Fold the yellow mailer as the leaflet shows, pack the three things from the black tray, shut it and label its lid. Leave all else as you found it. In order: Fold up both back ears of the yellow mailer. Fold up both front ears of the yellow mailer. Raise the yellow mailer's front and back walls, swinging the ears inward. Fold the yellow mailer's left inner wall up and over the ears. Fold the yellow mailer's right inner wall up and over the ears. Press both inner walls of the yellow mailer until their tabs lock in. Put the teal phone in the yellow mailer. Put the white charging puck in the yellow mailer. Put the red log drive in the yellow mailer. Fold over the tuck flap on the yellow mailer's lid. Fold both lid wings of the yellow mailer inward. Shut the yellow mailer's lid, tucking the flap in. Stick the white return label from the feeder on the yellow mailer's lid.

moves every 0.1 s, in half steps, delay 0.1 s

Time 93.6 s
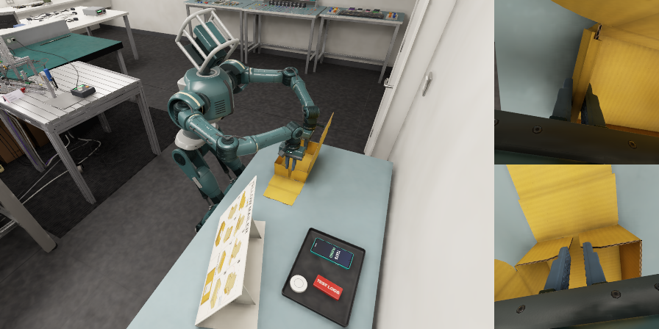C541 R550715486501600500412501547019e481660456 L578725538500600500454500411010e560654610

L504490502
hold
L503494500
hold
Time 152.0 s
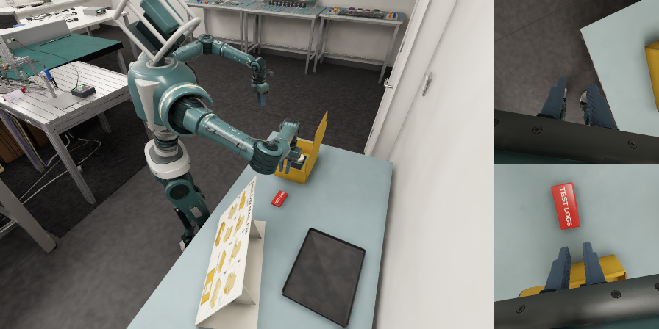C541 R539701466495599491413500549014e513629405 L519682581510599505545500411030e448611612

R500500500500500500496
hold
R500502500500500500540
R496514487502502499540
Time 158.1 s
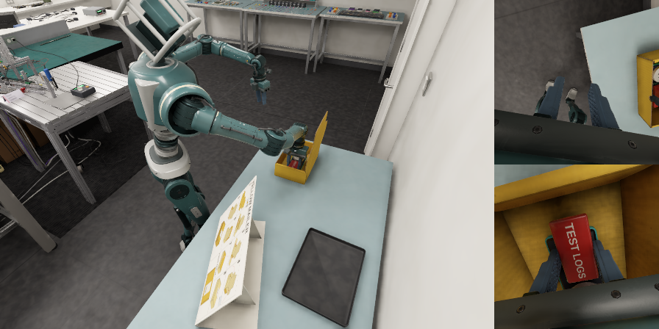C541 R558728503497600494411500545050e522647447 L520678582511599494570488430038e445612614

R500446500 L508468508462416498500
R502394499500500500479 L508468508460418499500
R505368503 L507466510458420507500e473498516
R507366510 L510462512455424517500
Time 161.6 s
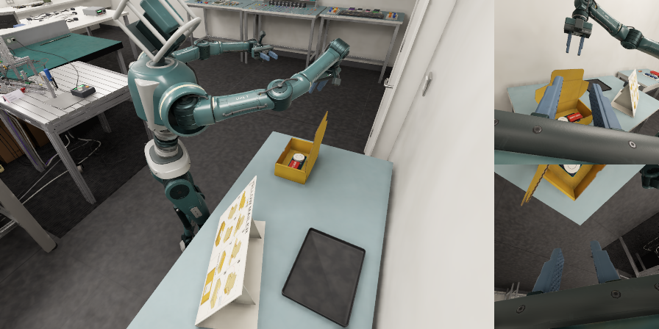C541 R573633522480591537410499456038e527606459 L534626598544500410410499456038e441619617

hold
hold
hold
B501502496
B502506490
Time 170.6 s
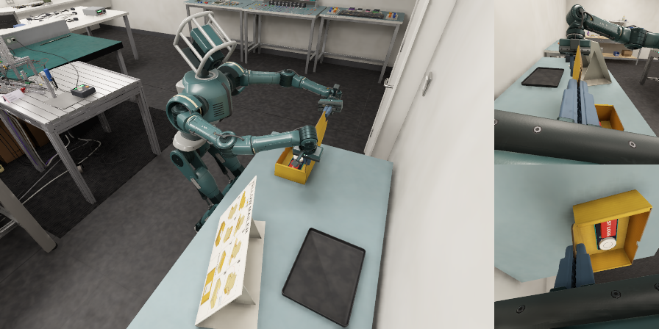C541 R563690467518591538411498546002e482657458 L589667524455500411413523544002e557662623

L479518512463500422500
L482522510463500422500
L486524509462500425500e494520518
L488526507462498425500
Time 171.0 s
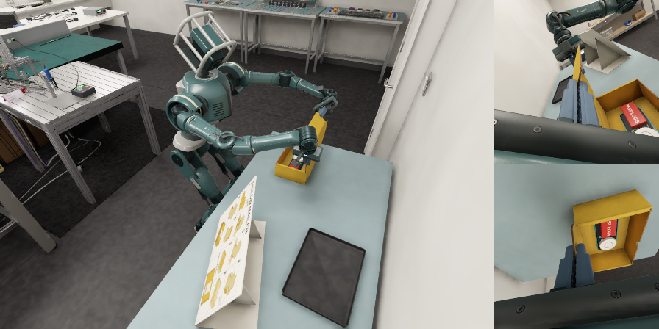C541 R563690467518591538411499546002e481657458 L584671527455500411445579528002e556668629

L491528505462498425500
L495530504464498424500
L500530500464498424500
L504530499462498425500
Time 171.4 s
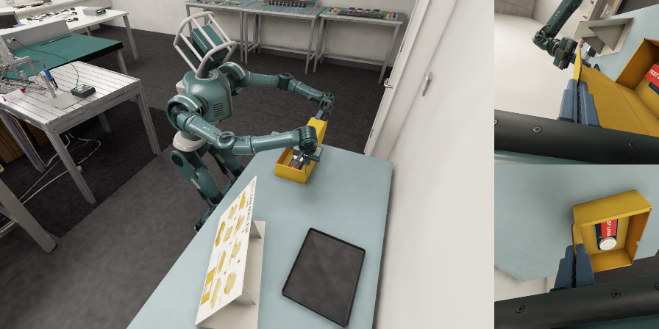C541 R563690467518591538411499546002e481657458 L582677528454500411495600502002e555674630

L507528497462498425500
L512528496462498425500
L515526493462498425500
L515520493467496434500
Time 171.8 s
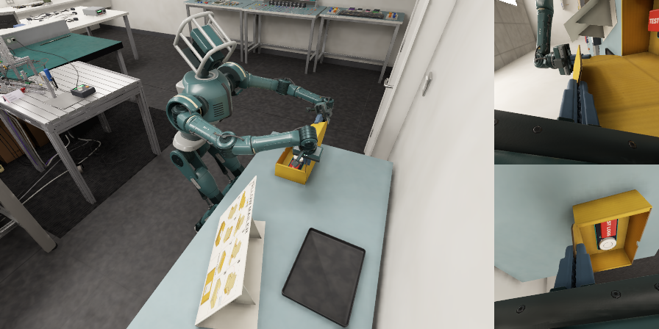C541 R563690467518591538411498546002e482657458 L584682527454500411547585476002e554679626

L506506498489496480500
L494490502513498528500e501488517
L489482506526498554500
L489480506527500555512
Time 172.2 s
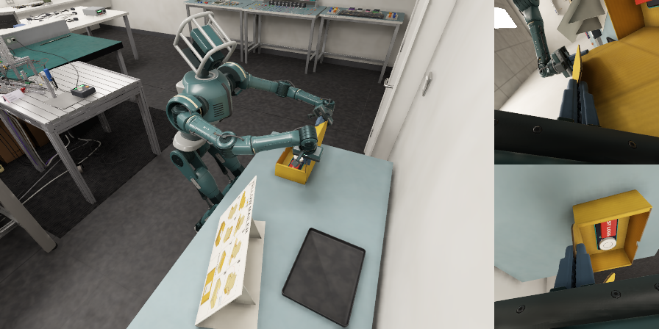C541 R563690467518591538411499546002e482657458 L584683527455501411551582474002e554678628

L495486504517500537500
L498496501
hold
L503502503
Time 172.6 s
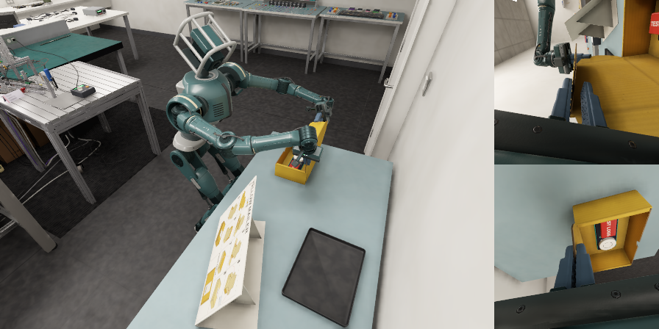C541 R563690467518591538411499546002e482657458 L583680528455500411531594484014e554677629

L510502518
L518502535
L522502546
L524500545501502494524
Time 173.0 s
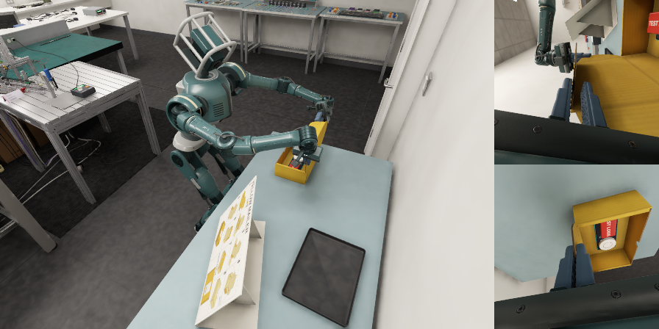C541 R563690467518591538411498546002e482657458 L586681532455500411532594484014e554677632

L523492535503510469500
L526484528506518441500
L525478524508522424500
L526480525509522423500
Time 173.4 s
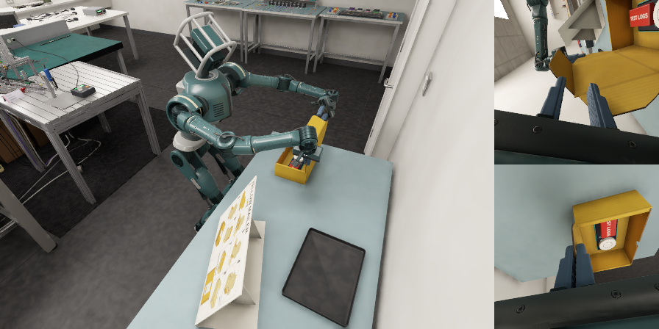C541 R563690467518591538411498546002e482657458 L591679540450516415555581483038e556669627

L527480524508524424500
L527482524508524424500
L529484523509522423500
L531486519512522426500
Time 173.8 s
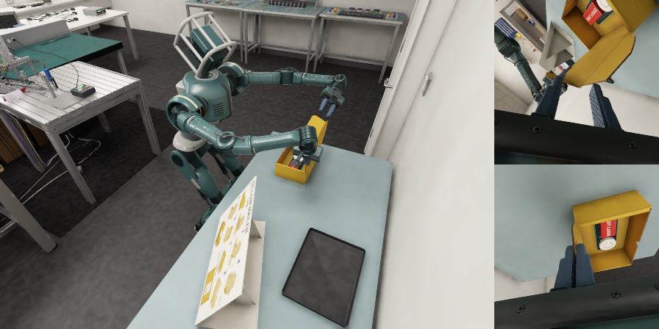C541 R563690467518591538411498546002e482657458 L597675545454549426587541473038e557657623

L526496507522526435500
L521508494535528448500
L512516483546526455500
L505518481547524459500
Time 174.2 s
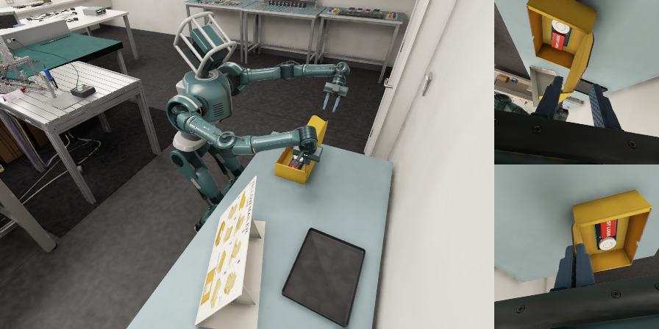C541 R563690467518591538411498546002e482657458 L602675546469578446591508459038e557647613

L500512487531516475500
hold
L501502502502500499500
hold
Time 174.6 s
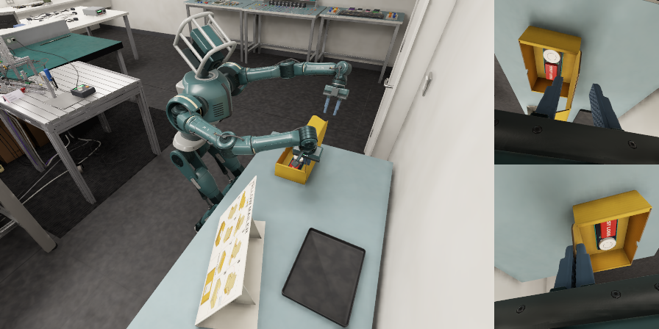C541 R563690467518591538411498546002e482657458 L603677544478591464588502452038e556643608

L497506497
L494532487499500498500e503510513
L491560476497500497500
L490568475
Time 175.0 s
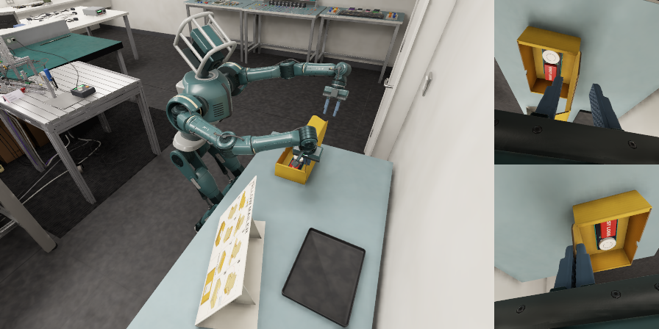C541 R563690467518591538411498546002e482657458 L602681542479591464587501452038e557646610

L491558479499502498462
L494532489
L497512497499500498500
hold
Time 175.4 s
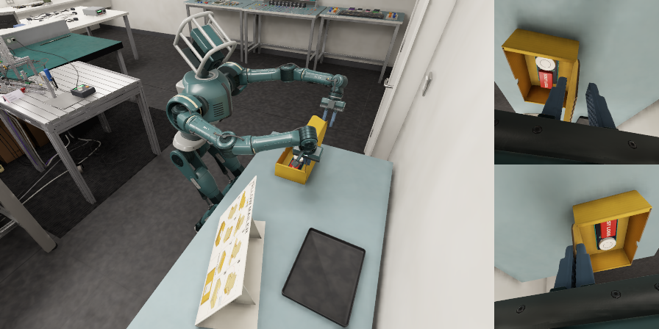C541 R563690467518591538411498546002e482657458 L600691538480591463587500451019e557650611

hold
hold
hold
hold
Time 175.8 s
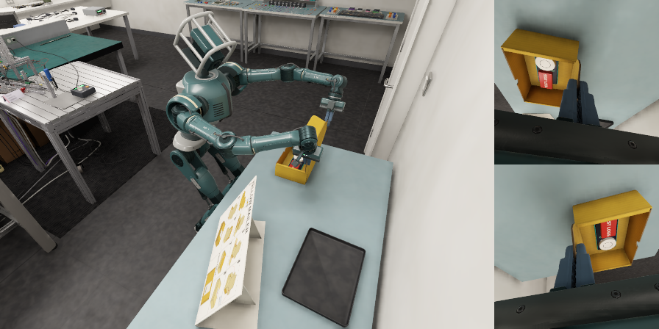C541 R563690467518591538411499546002e481657458 L600691539480591463587500451002e557650611

R498500501500504500500 L500500500499496498500
R491500505499518496500 L493500503499480496500
R482502510497532493500 L484500508498460494500
R477502513497542490500 L475502510495450494500
R478504518499548493500 L474502509493448495500
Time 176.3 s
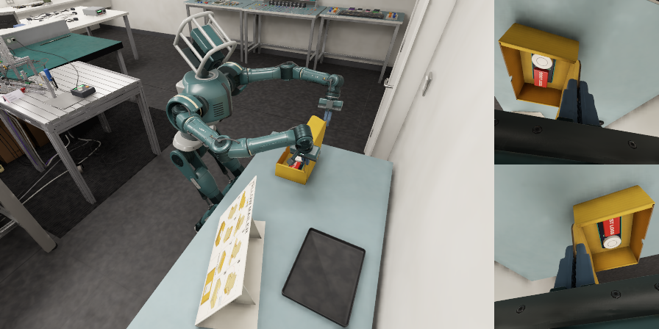C541 R561690468528590532420504559002e472660450 L597691540490590459595496469002e557649624

R480504519502552493500 L474504506495446497500
R481506521502552493500 L475504505493446498500
R482506522502552493500 L474506503493448498500e489482540
R485508523502552493500 L474506500493448498500
